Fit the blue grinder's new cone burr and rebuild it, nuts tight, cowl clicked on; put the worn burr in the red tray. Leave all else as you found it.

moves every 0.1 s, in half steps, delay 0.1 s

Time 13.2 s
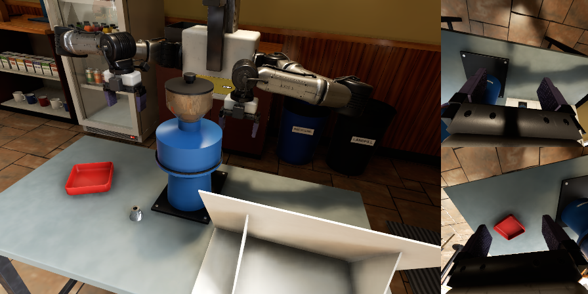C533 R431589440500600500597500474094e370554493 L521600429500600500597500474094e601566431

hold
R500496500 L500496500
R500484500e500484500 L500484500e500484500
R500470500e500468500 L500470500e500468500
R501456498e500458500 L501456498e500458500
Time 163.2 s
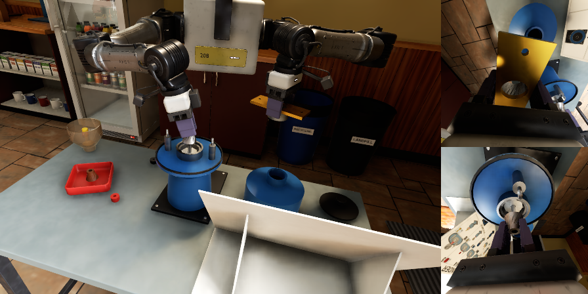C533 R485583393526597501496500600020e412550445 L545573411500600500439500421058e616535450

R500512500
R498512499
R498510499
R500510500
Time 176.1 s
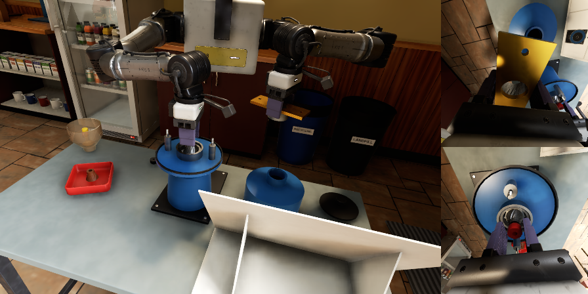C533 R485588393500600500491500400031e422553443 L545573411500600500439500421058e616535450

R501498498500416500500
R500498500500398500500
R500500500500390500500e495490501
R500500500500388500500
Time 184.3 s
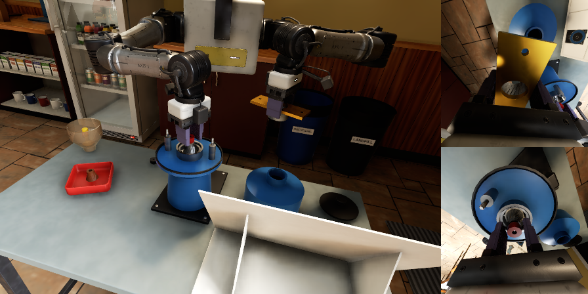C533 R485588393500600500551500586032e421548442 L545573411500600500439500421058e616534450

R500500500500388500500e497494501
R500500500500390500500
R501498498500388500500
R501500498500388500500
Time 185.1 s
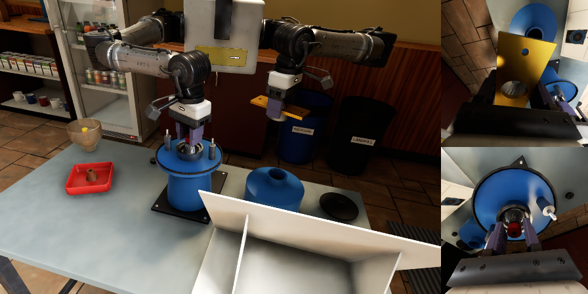C533 R485588393500600500410500543032e421546442 L545573411500600500439500421058e616534450

R501500498500388500500
R500500500500390500482
R500502500500408500500
R500500500500430500500e497492501
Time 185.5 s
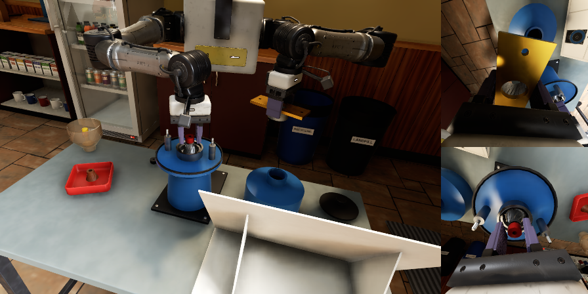C533 R486588393500600500407500464032e421546442 L545573411500600500439500421058e616534450

R500500500500460500500
R498498499500486500500
hold
hold
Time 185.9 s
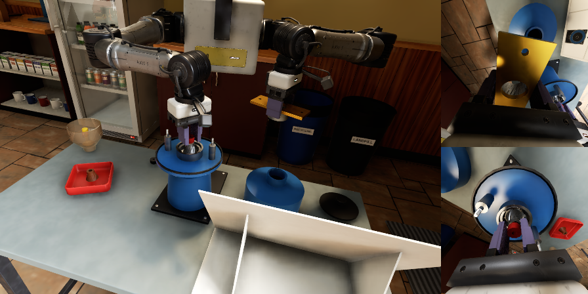C533 R485588393500600500419500442023e421545442 L545573411500600500439500421058e616535450

R501498498
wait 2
R501498498500528500500
R501498498500558500500
R501498498500584500500
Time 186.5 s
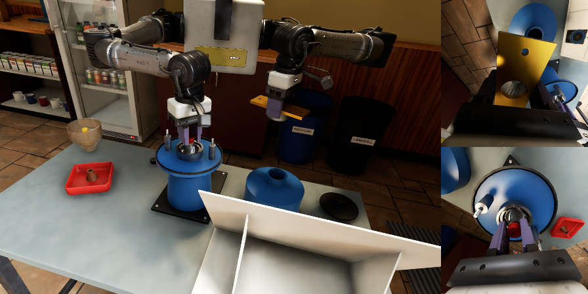C533 R485588393500600500411500454023e421545442 L545573411500600500439500421058e616535450

R501498498500602500500
R501498498500610500500e500498500
R501498498500612500500
R501498498500612500500
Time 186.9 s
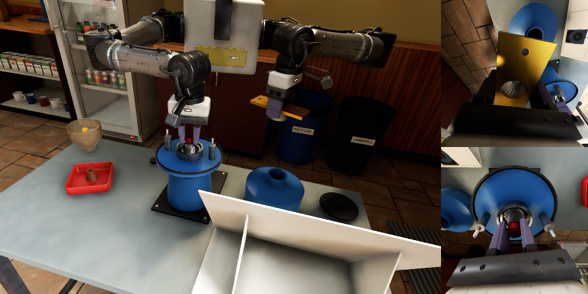C533 R485588393500600500404500528023e421546442 L545573411500600500439500421058e616535450

R501498498500610500500
R501498498500610500500e499502502
R501498498500612500500
R501498498500612500500
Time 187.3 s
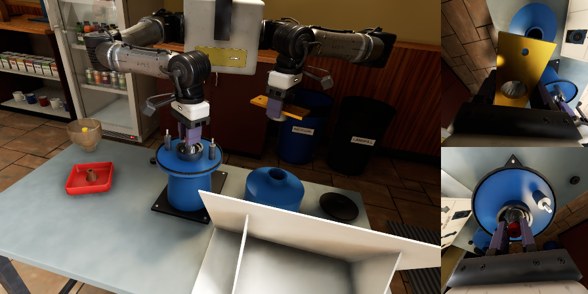C533 R485588393500600500455500589023e421547442 L545573411500600500439500421058e616534450

R500498500500612500500e501500498
R500498500500612500500
R500498500500612500500
R500498500500612500500
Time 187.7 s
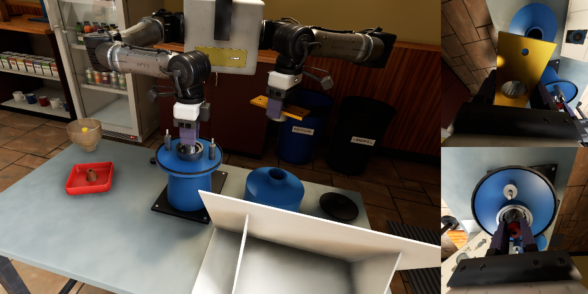C533 R485588393500600500536500593023e421548442 L545573411500600500439500421058e616535450

R500498500500612500500
R500498500500612500500e500498500
R500498500500612500500
R500498500500612500500
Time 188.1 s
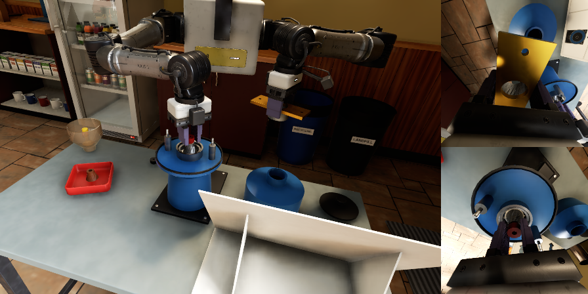C533 R485588393500600500593500536023e421549442 L545573411500600500439500421058e616535450

R500498500500610500500
R500498500500612500500
R500498500500612500500e504500498
R500498500500612500500
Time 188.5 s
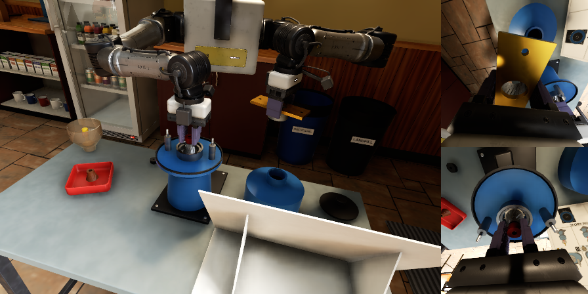C533 R485588393500600500589500455023e421550442 L545573411500600500439500421058e616535450

R500498500500612500500
R500498500500612500500
R500498500500608500510
R501498498500592500508e503502499
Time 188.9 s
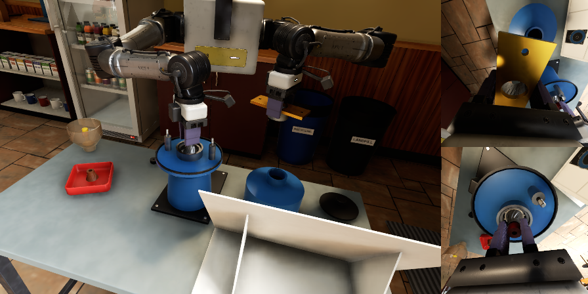C533 R485588393500600500526500404023e422553443 L545573411500600500439500421058e616535450

R501498498500570500500
R501498498500540500500
R500498500500510500500
R500500500500476500500
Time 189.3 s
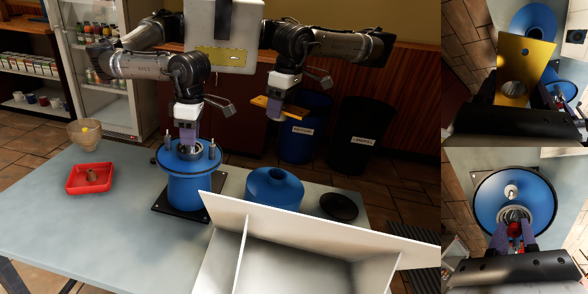C533 R486588393500600500484500401031e422553443 L545573411500600500439500421058e616535450

R500502500500444500500
R500500500500416500500
R500500500500398500500e498490499
R499500497500390500500
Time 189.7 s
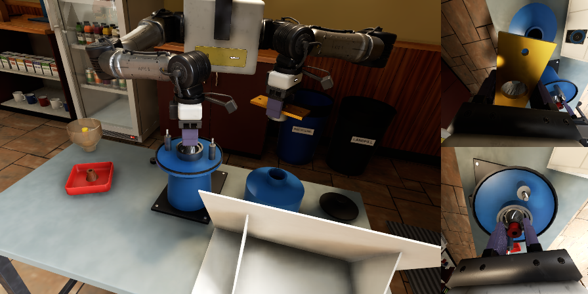C533 R486588393500600500531500405031e421552443 L545573411500600500439500421058e616535450

R499500497500388500500
R500500500500388500500e498490499
R502498501500388500500
R500498500500388500500
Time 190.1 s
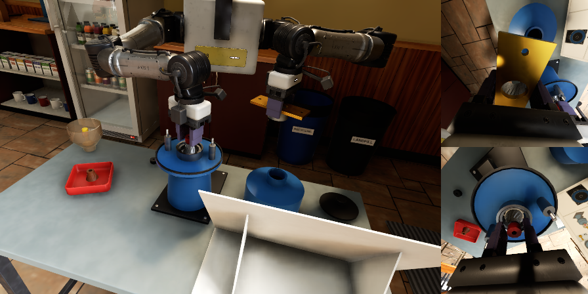C533 R485588393500600500591500459031e421550442 L545573411500600500439500421058e616535450

R500500500500388500500
R500500500500388500500e501492498
R501500498500390500500
R499498497500390500500
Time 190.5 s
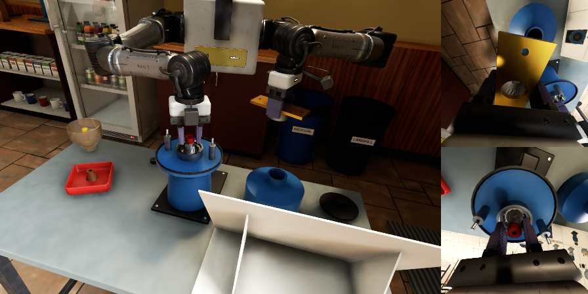C533 R486588393500600500592500540031e421549442 L545573411500600500439500421058e616534450

R500500500500388500500e498488499
R500500500500388500500
R500500500500388500500
R501498498500388500500
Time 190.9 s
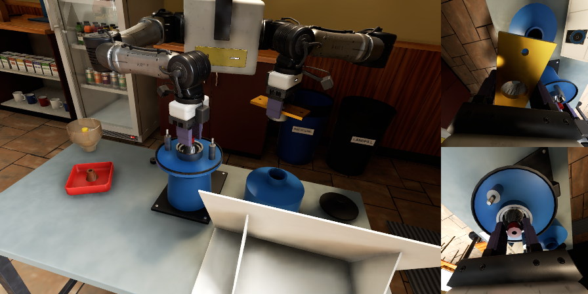C533 R485588393500600500533500595031e421547442 L545573411500600500439500421058e616535450

R501500498500388500500
R500500500500390500500e497490501
R500500500500388500500
R498498499498388499500
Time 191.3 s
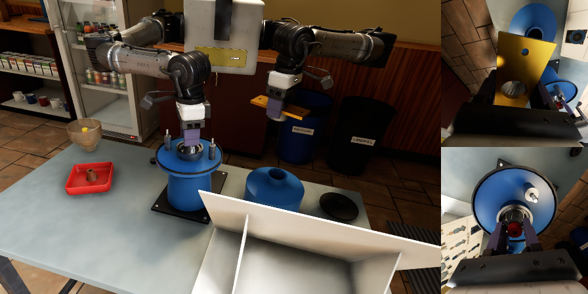C533 R486588393500600500452500588031e421546442 L545573411500600500439500421058e616535450

R500500500498388499500
R500500500500388500500
R501500498500388500500e500490500
R501500498500388500500
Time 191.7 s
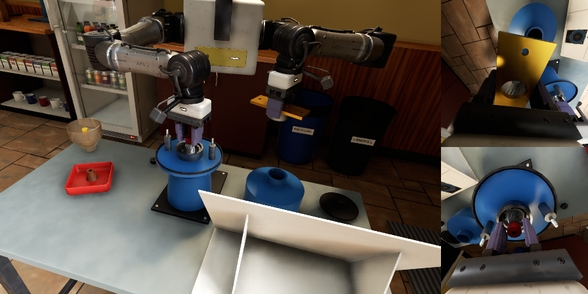C533 R485588393500600500403500523031e421546442 L545573411500600500439500421058e616535450

R500500500500392500482
R500500500500408500500
R500500500500430500500
R500500500500460500500
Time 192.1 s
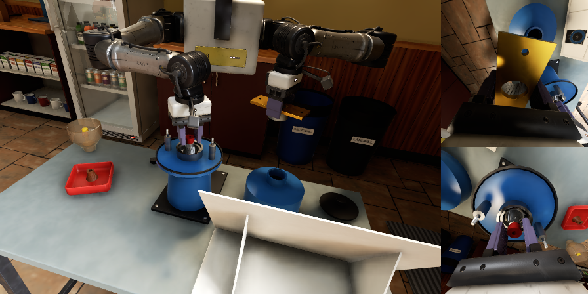C533 R485588393500600500412500452024e421545442 L545573411500600500439500421058e616535450

hold
R500500500500498500500
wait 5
R500502500
hold
hold
R499502502500528500500
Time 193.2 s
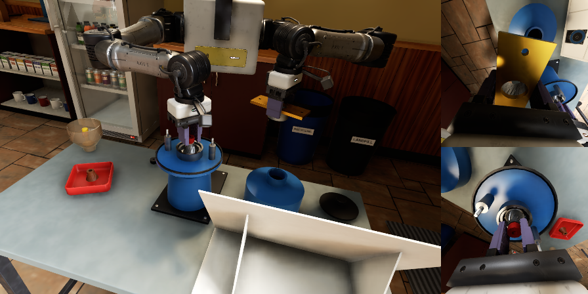C533 R485588393500600500419500442023e421545442 L545573411500600500439500421058e616535450

R499502502500558500500e497498501
R499502502500584500500
R500502500500602500500
R500502500500610500500
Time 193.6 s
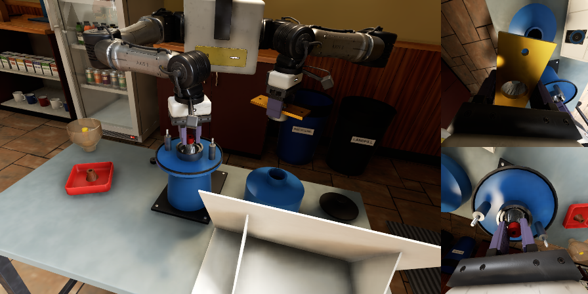C533 R485588393500600500401500486023e421546442 L545573410500600500439500421058e616535450

R500502500500612500500e500502500
R499502502500612500500
R499502502500612500500
R500502500500612500500e500502500
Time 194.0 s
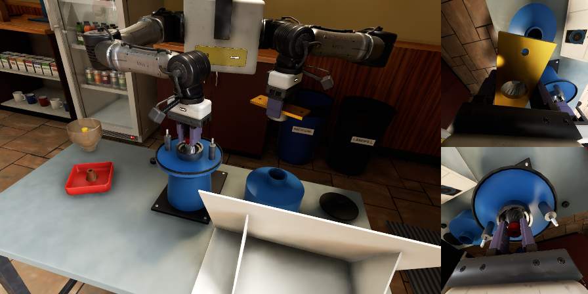C533 R485588393500600500423500564023e420547442 L545573410500600500439500421058e616534450

R500502500500612500500
R500502500500612500500
R500502500500612500500
R500502500500612500500e500500500
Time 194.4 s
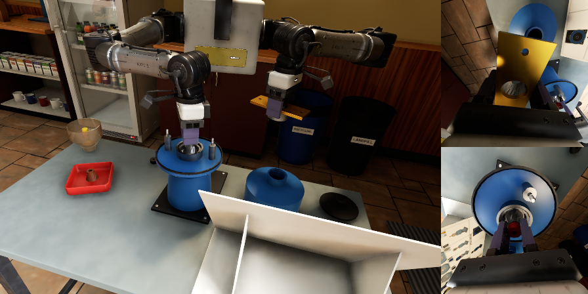C533 R485588393500600500495500600023e421548442 L545573411500600500439500421058e616535450

R500502500500612500500
R500502500500610500500
R500502500500612500500
R500502500500612500500
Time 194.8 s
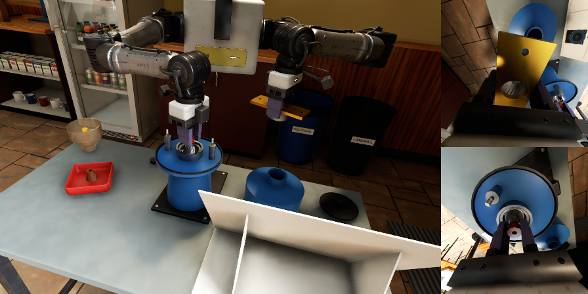C533 R485588393500600500571500571023e421548442 L545573411500600500439500421058e616535450

R500502500500612500500e499506502
R500502500500612500500
R500502500500612500500
R500502500500612500500e500502500
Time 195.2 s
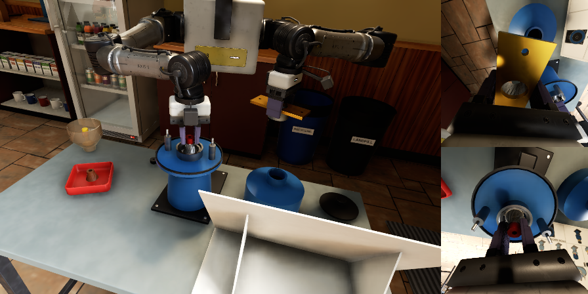C533 R485588393500600500600500495023e421550442 L545573411500600500439500421058e616534450

R500502500500612500500
R500502500500612500500
R500502500500612500500
R500502500500612500500
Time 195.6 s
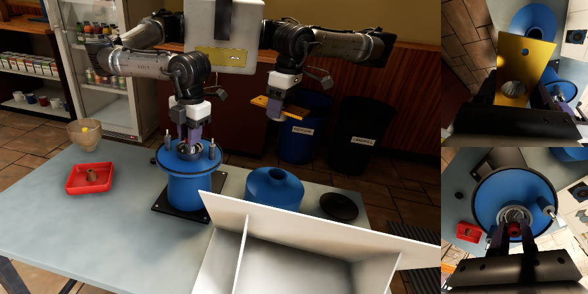C533 R485588393500600500563500423023e421551442 L545573411500600500439500421058e616535450

R500502500500608500510e499506502
R500502500500594500508
R499502502500572500500
R499502502500540500500
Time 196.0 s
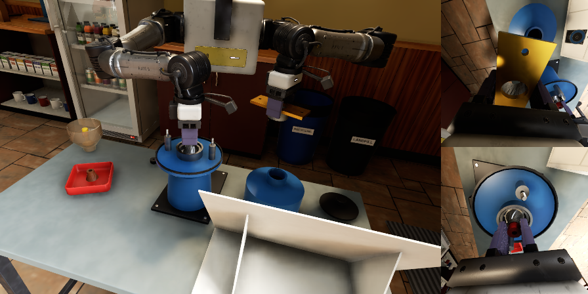C533 R485588393500600500495500400023e422553443 L545573410500600500439500421058e616535450

R500502500500510500500
R501500498500474500500
R501498498500444500500
R500498500500416500500
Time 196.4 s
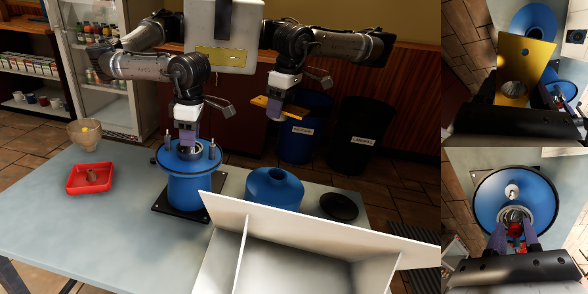C533 R485589393500600500497500400031e422553443 L545573411500600500439500421058e616535450

R500500500500398500500e495490501
R500500500500390500500
R501498498500388500500
R501498498501388498500e498488499
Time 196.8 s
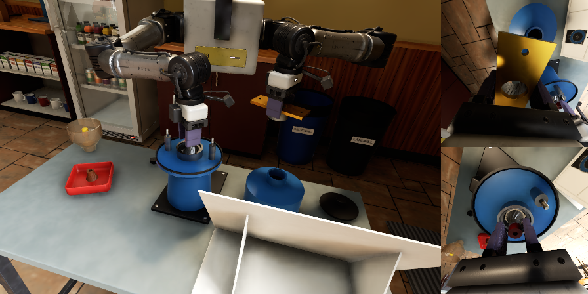C533 R485589393500600500567500425031e421551442 L545573411500600500439500421058e616535450

R500500500501388498500
R498500499500390500500
R500500500500390500500
R501500498500388500500e497488501
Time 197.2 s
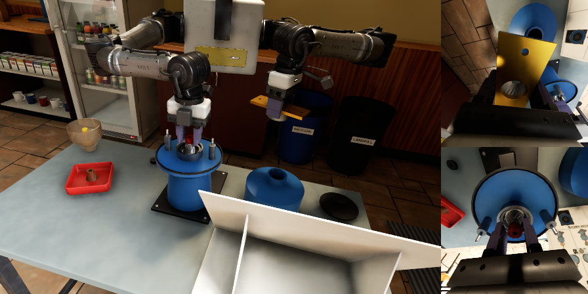C533 R485589393500600500600500499031e421550442 L545573411500600500439500421058e616535450

R501500498500388500500
R500498500500388500500
R500500500500388500500
R500500500500388500500
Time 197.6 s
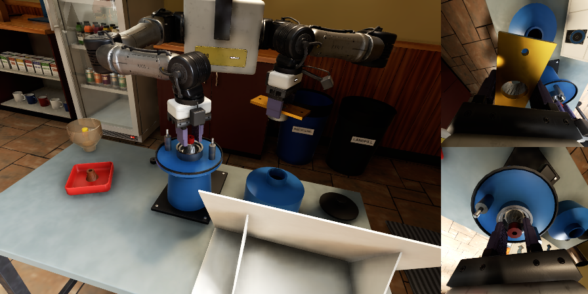C533 R485588393500600500568500573031e421548442 L545573411500600500439500421058e616535450

R500500500500390500500e497492501
R500500500500390500500
R499500497500388500500
R501500498500388500500
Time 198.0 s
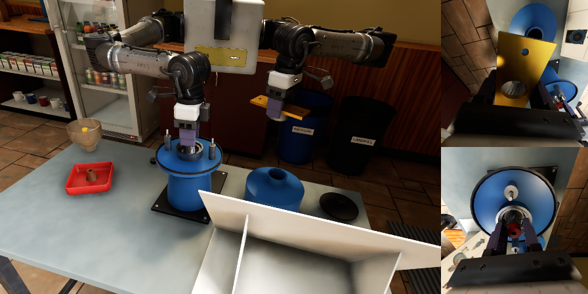C533 R485589393500600500492500600031e421547442 L545573411500600500439500421058e616535450

R502500501500388500500e497490501
R500500500500388500500
R499498497498388499500
R500500500500388500500
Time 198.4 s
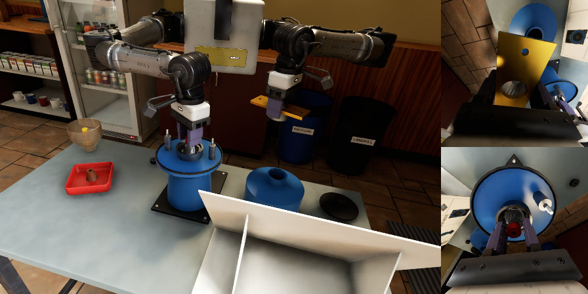C533 R485589393500600500420500561031e420546442 L545573411500600500439500421058e616535450

R500500500500390500500
R500500500500388500500e501490498
R500500500500392500483
R500498500500408500500
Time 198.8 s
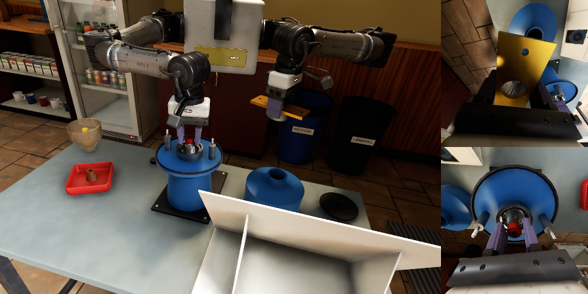C533 R485589393500600500402500482031e420545442 L545573411500600500439500421058e616535450

R501500498500428500500
R501500498500458500500
hold
hold
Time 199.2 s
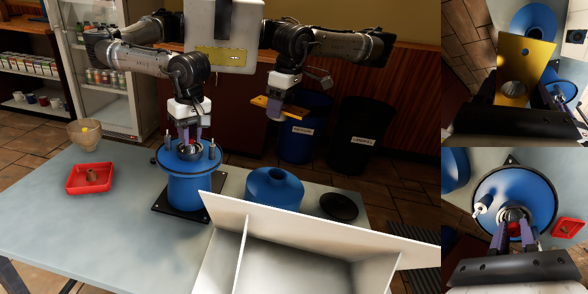C533 R485588393500600500419500442022e420545442 L545573411500600500439500421058e616535450

hold
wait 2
R501500498500528500500
R501500498500558500500
R501500498500584500500e500498500
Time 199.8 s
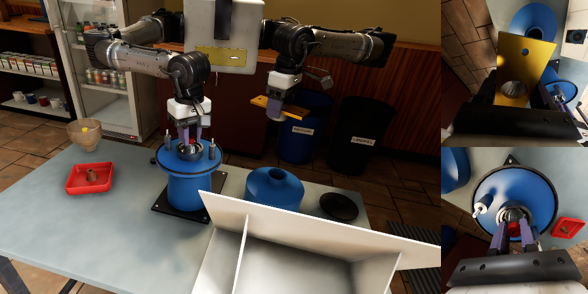C533 R485588393500600500411500454022e420546442 L545573411500600500439500421058e616535450

R501500498500602500500
R501500498500610500500
R501500498500612500500
R499500497500610500500e500500500
